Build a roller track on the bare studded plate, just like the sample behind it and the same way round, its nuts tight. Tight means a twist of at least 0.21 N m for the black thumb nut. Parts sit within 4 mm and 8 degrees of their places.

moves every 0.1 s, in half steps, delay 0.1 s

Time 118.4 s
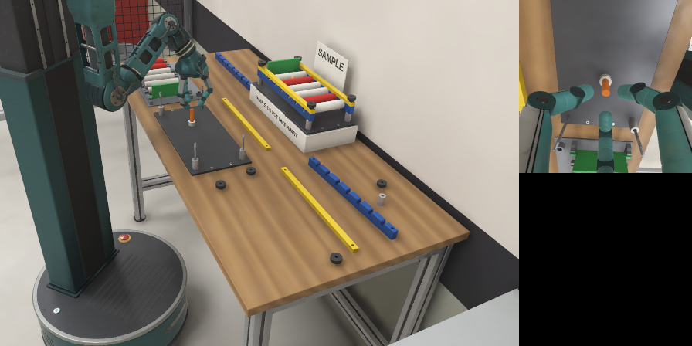C535 R457668582501600497400501496036t500474653i522513652m477513652e407642534

R564472445502550500500
R577508432502560500500
R581532429502564500500
R580542434502562500500
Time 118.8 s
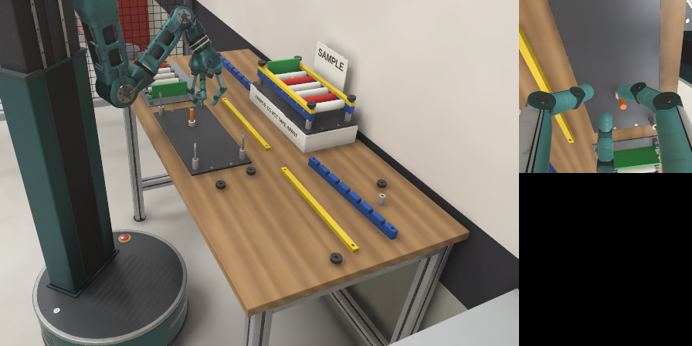C535 R470663571500600499405500532036t500474653i523513652m477513652e413642540

R572544437500556498500
R558536449500546498500
R543526462500536498500
R524514480500520498500
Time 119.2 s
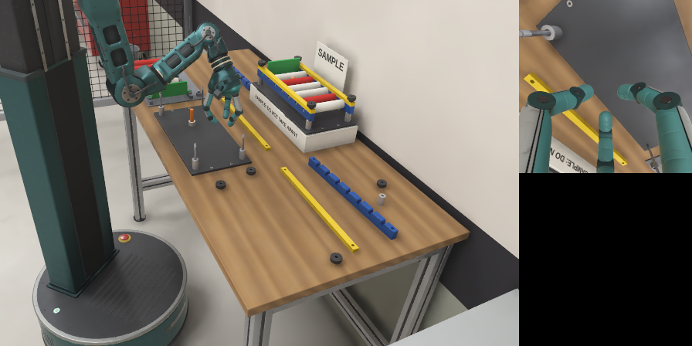C535 R484671559499600500424499565036t500474653i523513652m477513652e418641541

hold
hold
R500500500
B501500500
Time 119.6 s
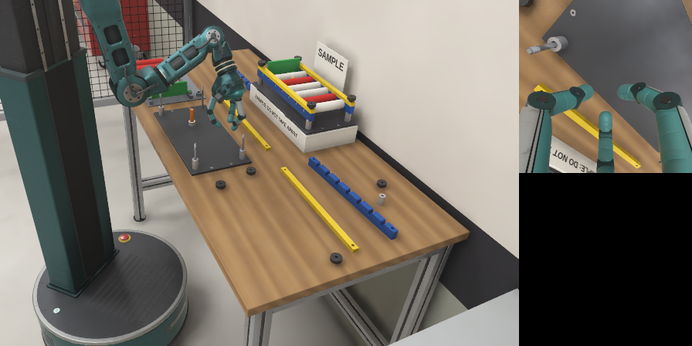C535 R486673557500600500428500569036t500474653i523513652m477513652e420641541

B508500501
B521500504
B536501511
B548502519
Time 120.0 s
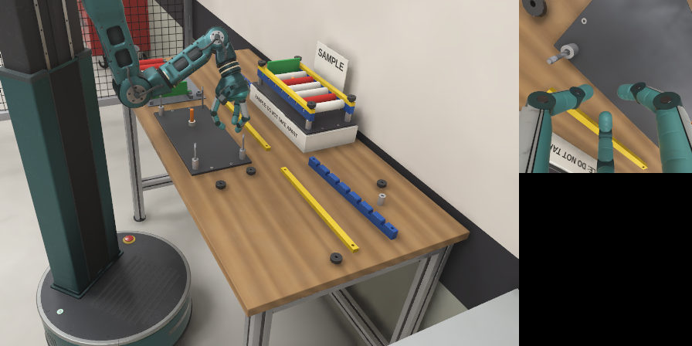C535 R491672553500600500429501571036t500474653i523513652m477513652e424641539

B556502519
B558502518
B555503517
B548503515
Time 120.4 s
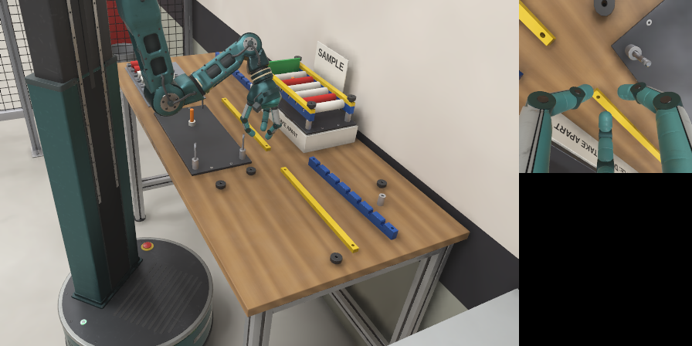C535 R514673547500600500427500568036t500474653i523513652m477513652e445641532

B537503510
B522503505
hold
hold
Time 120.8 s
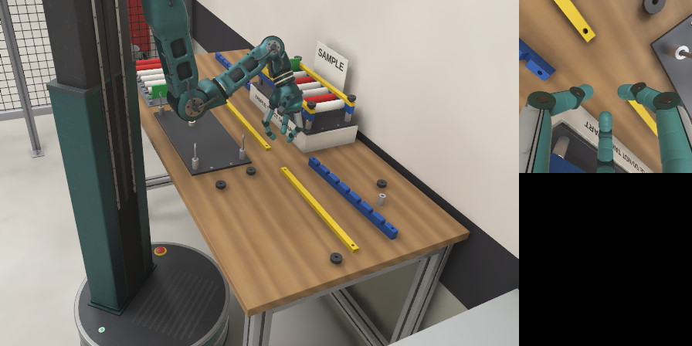C535 R527673546499600500425499566036t500474653i523513652m477513652e460641527

hold
hold
hold
hold
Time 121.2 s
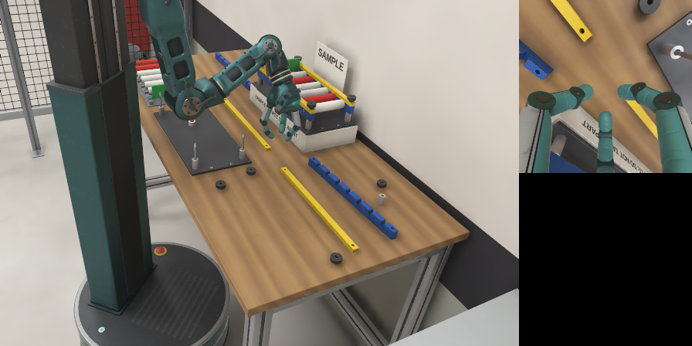C535 R525672546500600500425500566036t500474653i523513652m477513652e460641527

hold
hold
R515500486 B500500500
R540502469
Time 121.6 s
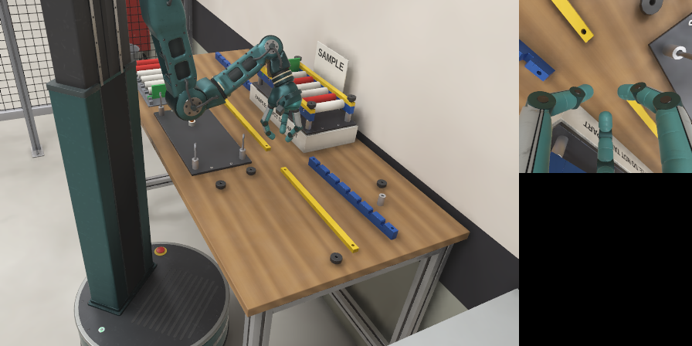C535 R526673545500600500425500567036t500474653i523513652m477513652e460641527

R563506452500498500500
R577506440500496500500
R586506432
R587506430500498498500
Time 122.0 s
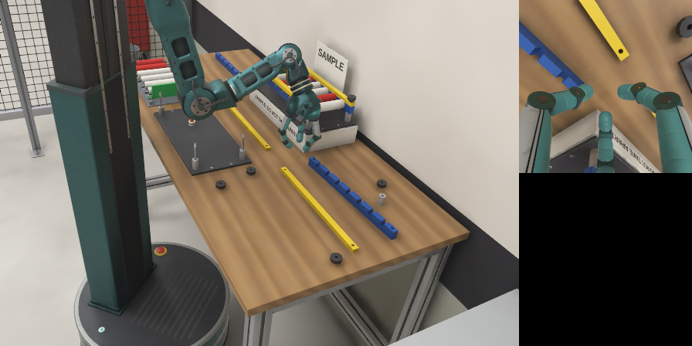C535 R540674534499600500424499565036t500474653i523513652m477513652e467640527

R589506430500498498500
R591504429500496498500
R591506429
R589506430500498498500
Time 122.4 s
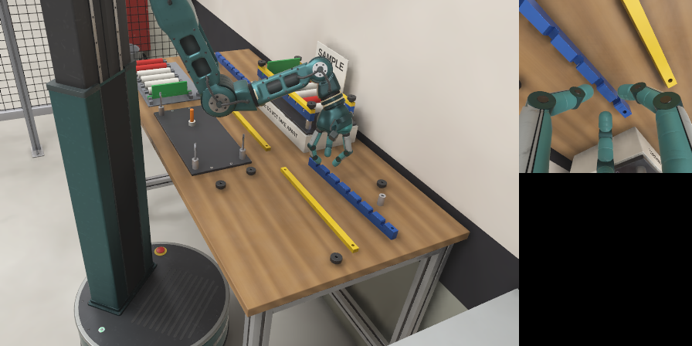C535 R560675519499600500423499564036t500474653i523513652m477513652e481635524

R592506431500498498500
R590506432500496498500
R588506432
R583508437498498498500
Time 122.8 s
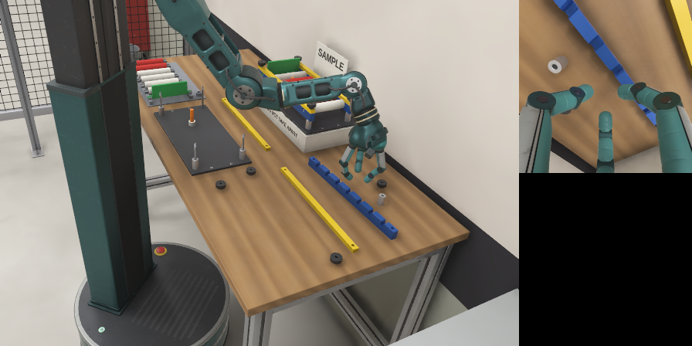C535 R579677504499600501422499562036t500474653i523513652m477513652e498626518

R567512451
R548514465499498496500
R525510482
hold
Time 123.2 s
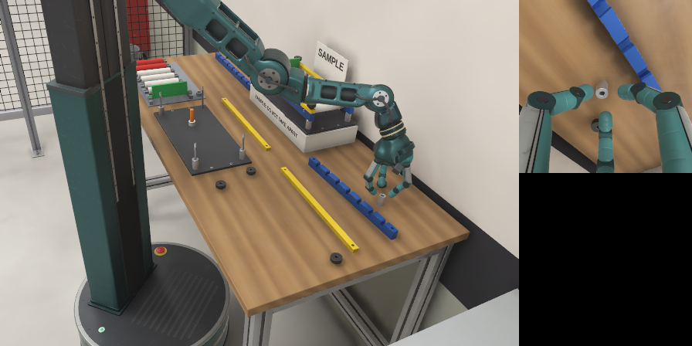C535 R592679494499600500421499561036t500474653i523513652m477513652e512612513

hold
hold
hold
hold
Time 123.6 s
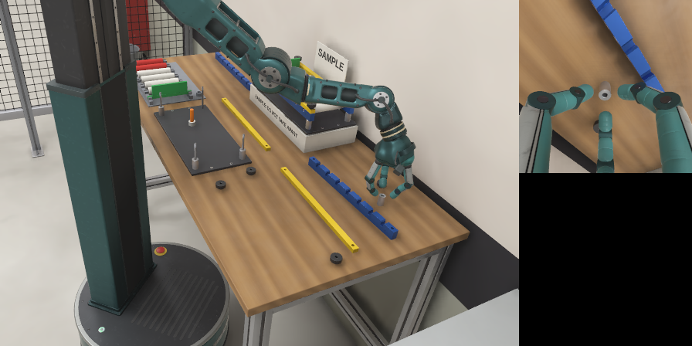C535 R592680494500600500421500561036t500474653i523513652m477513652e513611512

R500508502t500505500i496498500m503498500
R500518502
R502528502t500505500m503498500
R502534502t500505500i496498500m504498500
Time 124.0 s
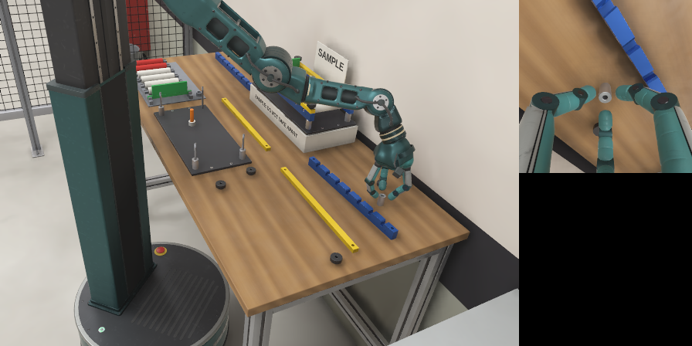C535 R592682494500600500421500561029t500478653i520511652m479512652e514610512

R502522500t500505500i496498500
R500508500t500505500i496498500m504498500
R500500500500500500500t500505500i496498500m504498500
Rt500505500i496498500m504498500
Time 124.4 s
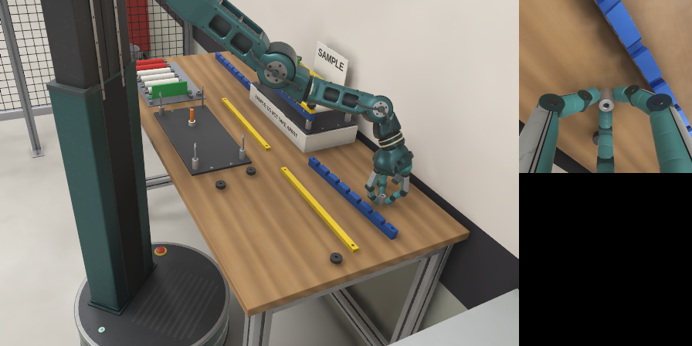C535 R592686495500600500421500561020t500484653i516509652m483510652e516607512

Rt500505500i496498500m504498500
Rt500501500i498499500m504498500
Rt500504498i495497498m504498498
Rt500508495i489494493m510494494
Rt500512494i485491491m514492492
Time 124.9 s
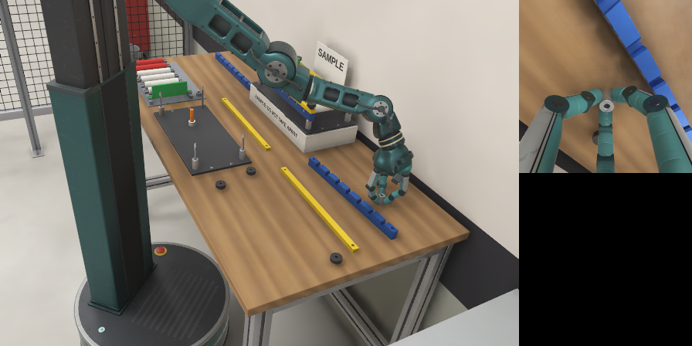C535 R592686495500600500421500561015t500486653i514508653m486508653e516607512

Rt500509495i488493493m511494494
R500496500i489494494
R493478506500498500500
R485460516500496500500
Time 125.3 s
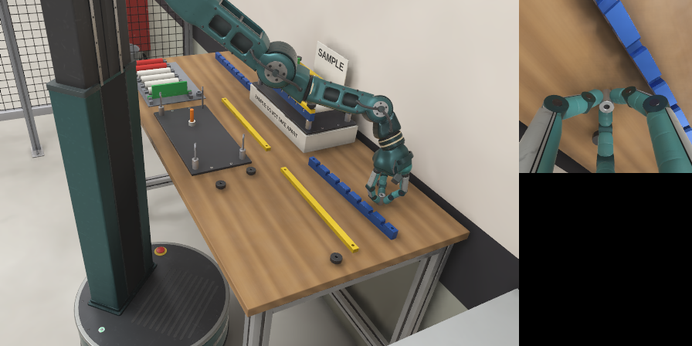C535 R592686495500600500421500561013t500487652i513508652m486508652e516607512

R464458532500490500500t500509496m511494494
R447466546500486502500t500510495i487492493m513493493
R431476560500482502500t500512494i485491491m515491491
R421480572500478502500
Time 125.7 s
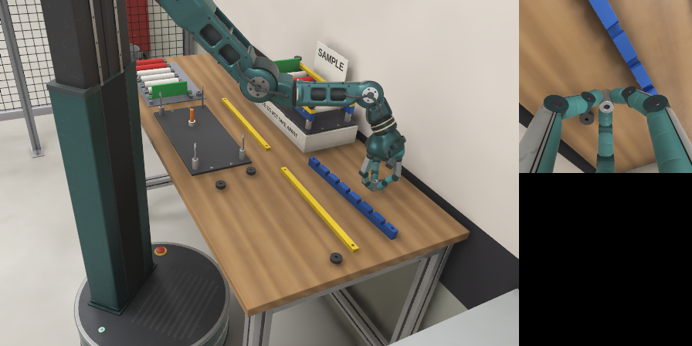C535 R585678501500600500417500556013t500487652i513508652m486508652e505620516

R413486578500476502500
R411488581500476502500
R409488581500476502500
R409488583500476502500
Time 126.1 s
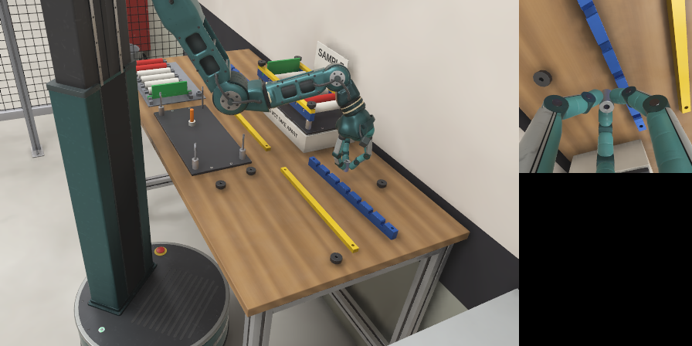C535 R568674517501600499409501541012t500488652i513507652m487508652e487632522

R409490583502476502500
R411490581502476502500
R411488581500474502500
R411488581500474502500
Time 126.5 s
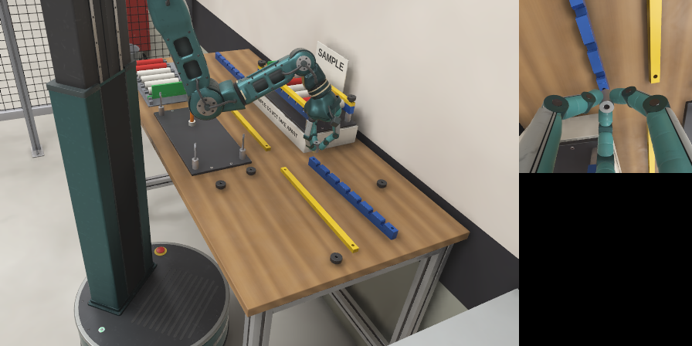C535 R548671534501600500403501524012t500488652i513507652m487508652e471639525

R411488581501476504500
R409490583501476504500
R409490583500476502500
R411488583500476502500
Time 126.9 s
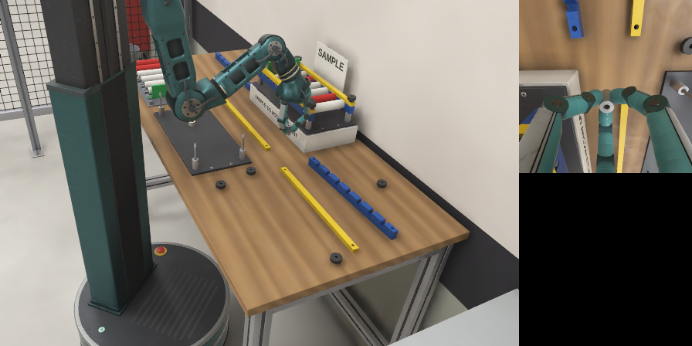C535 R529668551500600500400501506012t500488652i513507652m487508652e459641526

R411488583502476502500
R411488583502476502500
R409488583500476502500
R411488583500476502500
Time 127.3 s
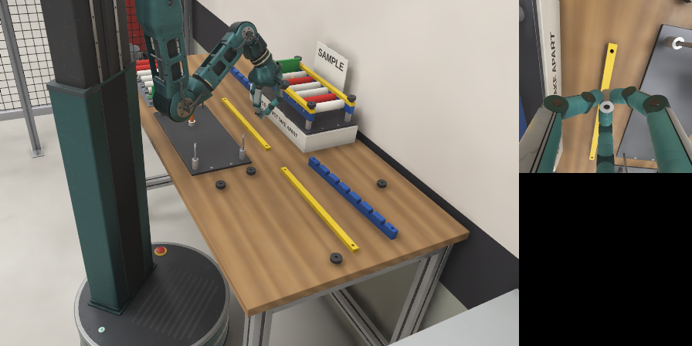C535 R510665569501600500401501488012t500488652i513507652m487508652e453642526

R411488583500476502500
R411488583500476502500
R410488585500476502500
R410488585500476502500
